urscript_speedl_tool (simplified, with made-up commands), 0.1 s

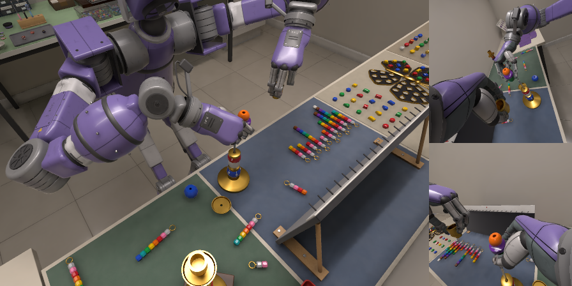R 54 430 444, 46 71 54, 75 0 -66, 12, tips 15 27 124, 15 64 125, 7 44 63, -10 42 56. L 144 380 532, 0 100 0, 36 0 93, 22, tips 15 -28 124, 23 -65 125, 7 -65 125, -11 -43 56. Base. Camera 666, -2 74 68, 100 3 0

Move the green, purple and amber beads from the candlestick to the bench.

right: speedl(in_tool([-0.094, 0.125, 0.128, 0.00, 0.00, 0.00]), a=5)
right: rq_move(255)
right: set_thumb([0.000, 0.000, 0.000])
right: set_index([0.000, 0.000, 0.000])
right: set_middle([0.000, 0.000, 0.000])
right: set_ring([0.000, 0.000, 0.000])
left: speedl(in_tool([0.000, 0.000, 0.000, 0.00, 0.00, 0.00]), a=5)
left: rq_move(237)
left: set_thumb([0.000, 0.000, 0.000])
left: set_index([0.000, 0.000, 0.000])
left: set_middle([0.000, 0.000, 0.000])
left: set_ring([0.000, 0.000, 0.000])
set_base([0.000, 0.000, 0.00])
